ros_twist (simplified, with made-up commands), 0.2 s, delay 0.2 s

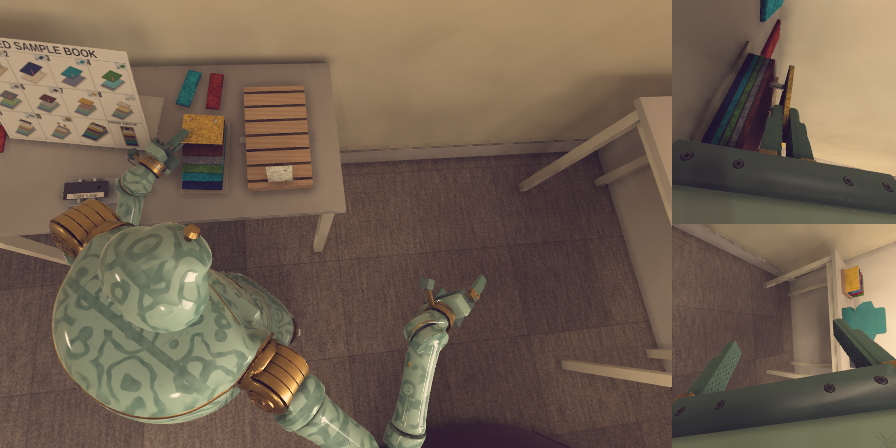R 477 -489 204, 82 -21 -52, 46 -30 84, 110. L 402 398 69, 99 6 -11, 11 0 99, 6. Base. Camera 166 -213 1102, 27 8 -96, 58 -81 10

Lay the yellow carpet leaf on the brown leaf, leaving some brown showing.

right_twist: {linear: {x: 0.000, y: 0.000, z: 0.000}, angular: {x: 0.00, y: 0.00, z: 0.00}}
right_gripper: {position: 0.110}
left_twist: {linear: {x: -0.001, y: -0.002, z: 0.020}, angular: {x: -0.01, y: -0.01, z: 0.00}}
left_gripper: {position: 0.000}
cmd_vel: {linear: {x: 0.000, y: 0.000}, angular: {z: 0.00}}
